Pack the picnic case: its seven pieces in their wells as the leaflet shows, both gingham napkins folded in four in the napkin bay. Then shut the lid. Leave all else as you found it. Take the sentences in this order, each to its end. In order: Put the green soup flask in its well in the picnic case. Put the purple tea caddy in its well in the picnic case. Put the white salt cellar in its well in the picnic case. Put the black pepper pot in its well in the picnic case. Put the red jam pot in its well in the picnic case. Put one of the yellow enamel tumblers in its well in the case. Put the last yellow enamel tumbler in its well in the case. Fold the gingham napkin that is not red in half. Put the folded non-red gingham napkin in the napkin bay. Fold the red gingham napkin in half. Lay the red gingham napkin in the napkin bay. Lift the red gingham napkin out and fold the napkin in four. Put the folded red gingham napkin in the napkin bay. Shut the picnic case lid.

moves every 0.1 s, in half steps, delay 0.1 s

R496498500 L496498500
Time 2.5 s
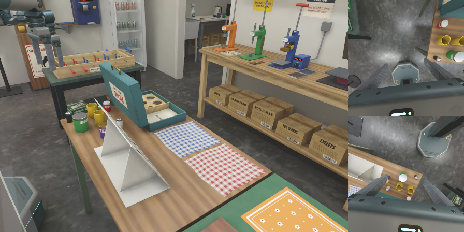C529 R356587517500600500427500568128e341511433 L323612609500600500573500432128e246549647

R496494500
R496488500
R497486499 L497498499
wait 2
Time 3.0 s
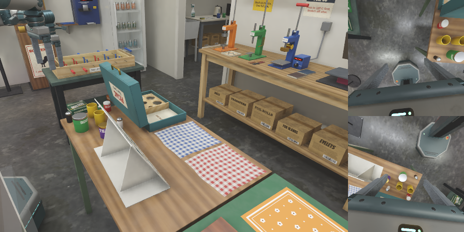C529 R356586517500600500427500568128e341511433 L323612609500600500573500432128e246549647

hold
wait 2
R494496501
R493496499
hold
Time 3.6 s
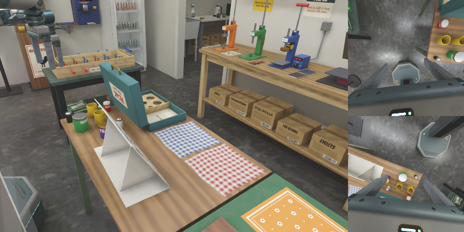C529 R356586517500600500427500568128e341511433 L323612609500600500573500432128e246549647

hold
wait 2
B502501499
R496496500 B506503497
B510506494
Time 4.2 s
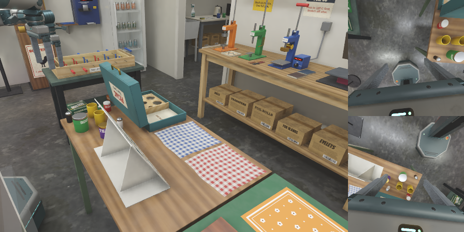C529 R356586517500600500427500568128e341511433 L323612609500600500573500432128e246549647

B513508491
B517510489
B521511487
B524513485
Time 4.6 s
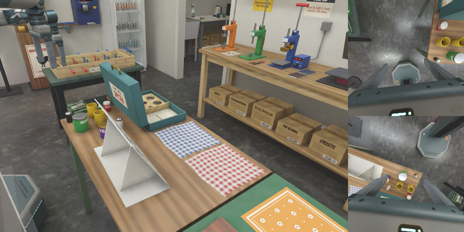C529 R357585520500600500429500570128e340510438 L327612613500600500571500430128e253549654

B527515483
B531518481
B535519479
B538521477
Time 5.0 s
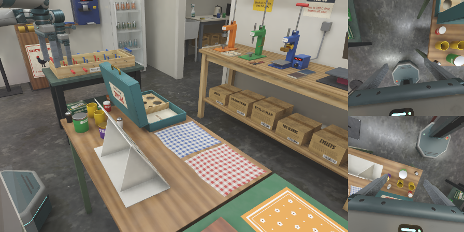C529 R360586524500600500432500573128e339511443 L335612619500600500568500427128e261549663

B540522475
B543524473
R497498499 B546525471
B549526470
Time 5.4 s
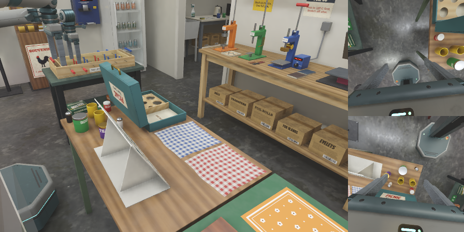C529 R366585533500600500439500579128e338511454 L349612630500600500561500421128e282549681

B551527469
B553529468
B555530466
B557530465
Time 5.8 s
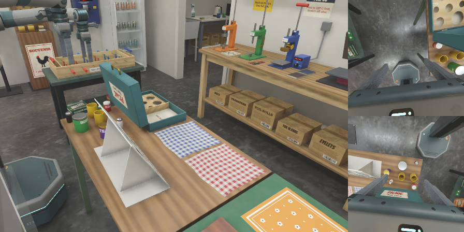C529 R374586542500600500446500584128e339511467 L366612640500600500554500416128e305549698

B558531464
B559532463
B560532463
B561532463
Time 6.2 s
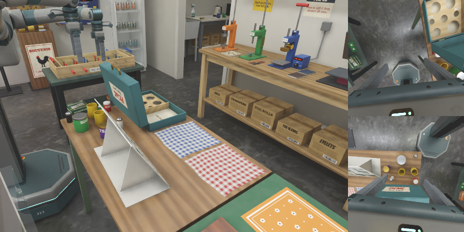C529 R383586550500600500455500589128e340511477 L384612648500600500545500411128e325549710

B561532462
B562533462
B562533462
B562533462
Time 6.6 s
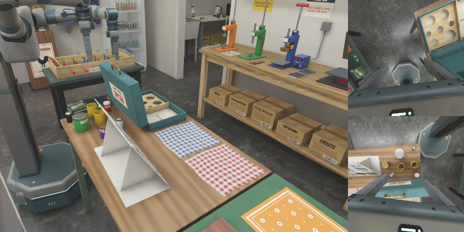C529 R395586559500600500466500594128e344511494 L409612656500600500534500406128e363549727

B561532463
B560532463
B559532463
B558531464
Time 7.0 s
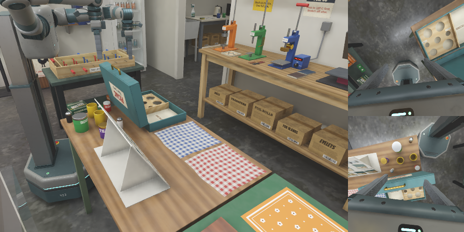C529 R406586566500600500476500597128e348511504 L429612661500600500524500403128e386549734

B556530465
B555529466
B553529468
B551528469
